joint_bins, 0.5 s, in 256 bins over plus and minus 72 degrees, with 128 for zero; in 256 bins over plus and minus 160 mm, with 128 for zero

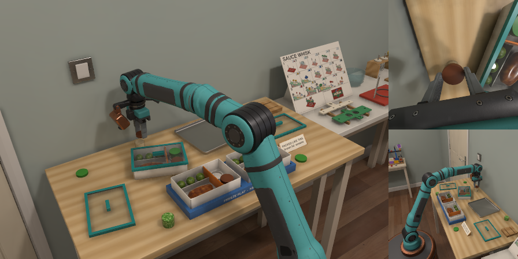R joints -12 24 72 -1 83 -83, 885 172 77, 0 -1 -100, -100 -8 0, 44. Base. Camera -297 609 812, 74 -43 -51, -52 -85 -4

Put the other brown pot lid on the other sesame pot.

128 128 128 128 128 128 80 128 128 128
